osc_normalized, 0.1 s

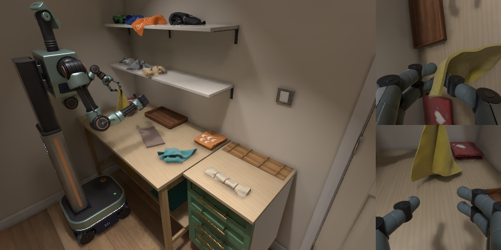R 451 -118 191, 14 87 -46, 99 -12 7, 51, tips 0 -34 146, 12 33 147, -12 34 147. L 468 134 262, 55 -37 -75, -76 15 -63, 0, tips 0 8 143, 12 -10 145, -12 -8 144. Base. Camera -255 -1495 816, 60 65 -48, 72 -69 -3

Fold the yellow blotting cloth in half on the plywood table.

[0.000, 0.000, 0.000, 0.000, 0.000, 0.000, 0.21, 0.000, 0.000, 0.000, 0.000, 0.000, 0.000, 0.000, 0.000, 0.000, 0.000, 0.001, 0.045, 0.000, 0.000, 0.000, 1.00, 0.000, 0.000, 0.000, 0.000, 0.000, 0.000, 0.000, 0.000, 0.000, 0.000, 0.000, 0.000]
